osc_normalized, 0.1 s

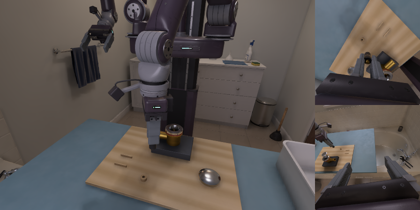R 256 -310 1164, 81 10 -58, 14 -99 2, 94. L 538 53 980, 1 -1 -100, -89 -45 -1, 20. Base. Camera 882 170 1240, -87 -27 -42, -30 95 1

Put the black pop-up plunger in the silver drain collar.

[0.000, 0.000, 0.000, 0.000, 0.000, 0.000, -1.00, -0.116, 0.036, 0.037, 0.003, -0.002, 0.114, 0.71, 0.000, 0.000, 0.000]
